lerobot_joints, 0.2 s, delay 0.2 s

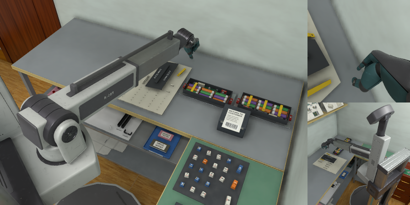R joints -15 81 272 13 -40 -44, 883 251 87, 25 -17 -95, 68 73 5, 10, tips 15 27 122, 15 68 123, 6 36 87, -9 32 78, -18 32 70. Torso joints 692. Base. Camera -8 -618 1030, 40 55 -73, 80 -60 -2
{"j1.pos": -15.0, "j2.pos": 81.2, "j3.pos": 271.6, "j4.pos": 12.6, "j5.pos": -39.6, "j6.pos": -44.5, "grip.pos": 11, "thumb_x.pos": 14.6, "thumb_y.pos": 27.0, "thumb_z.pos": 121.7, "index_x.pos": 14.9, "index_y.pos": 68.0, "index_z.pos": 122.9, "middle_x.pos": 6.4, "middle_y.pos": 36.2, "middle_z.pos": 86.7, "ring_x.pos": -8.9, "ring_y.pos": 31.8, "ring_z.pos": 78.4, "little_x.pos": -18.4, "little_y.pos": 31.9, "little_z.pos": 70.4, "t1.pos": 691.8, "forward.pos": 0.0, "left.pos": 0.0, "turn_left.pos": 0.0}

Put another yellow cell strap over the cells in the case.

{"j1.pos": -10.9, "j2.pos": 80.6, "j3.pos": 272.8, "j4.pos": 38.1, "j5.pos": -50.1, "j6.pos": -89.6, "grip.pos": 11, "thumb_x.pos": 14.6, "thumb_y.pos": 27.1, "thumb_z.pos": 121.8, "index_x.pos": 14.6, "index_y.pos": 67.4, "index_z.pos": 122.7, "middle_x.pos": 6.4, "middle_y.pos": 36.8, "middle_z.pos": 86.5, "ring_x.pos": -9.0, "ring_y.pos": 31.7, "ring_z.pos": 77.9, "little_x.pos": -17.4, "little_y.pos": 32.3, "little_z.pos": 70.4, "t1.pos": 691.8, "forward.pos": -0.1, "left.pos": -0.1, "turn_left.pos": 0.0}
